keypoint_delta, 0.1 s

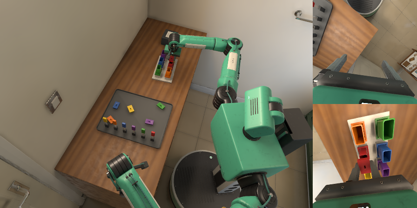R 176 1106 1117, 4 98 19, -97 0 24, 31. L -84 960 224, 0 100 0, 11 0 -99, 110. Base. Camera 2052, 5 84 55, 100 -6 0

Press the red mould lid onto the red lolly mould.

R500510499470501507530501493 L500500500
